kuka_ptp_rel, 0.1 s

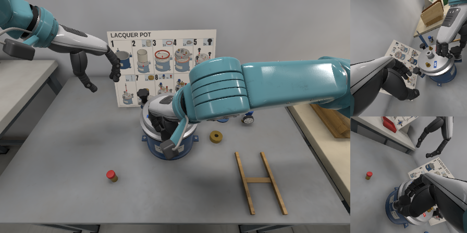R joints 97 22 -83 128 57 -81 66, 403 23 948, 0 0 -100, 76 65 0, 38, tips 15 17 125, 21 70 125, 4 71 125. L joints 106 57 -77 115 91 -69 16, 499 177 1033, 0 0 -100, -71 70 0, 42, tips 15 -18 125, 21 -75 125, 4 -75 125. Torso joints 231. Base. Head 0 50. Camera 177 0 1280, 64 0 -77, 0 -100 0

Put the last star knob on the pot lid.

R: PTP_REL {A1 -0.10, A2 0.45, A3 0.22, A4 -1.25, A5 1.97, A6 2.66, A7 -5.31}
R: GRIP(65.1)
R: SET_thumb({thumb_x -0.1, thumb_y -7.5, thumb_z 0.0})
R: SET_index({index_x 0.0, index_y 6.1, index_z 0.0})
R: SET_middle({middle_x -0.1, middle_y 5.9, middle_z 0.0})
L: PTP_REL {A1 0.01, A2 0.06, A3 0.02, A4 0.08, A5 0.01, A6 0.00, A7 0.03}
